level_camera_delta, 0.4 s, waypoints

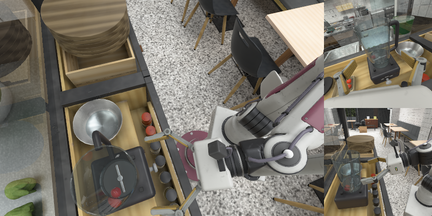R -9 429 14, -92 37 -12, -12 0 99, 144. Camera 1691, 5 92 39, 100 -5 0

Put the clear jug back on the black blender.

R517496502500500499500
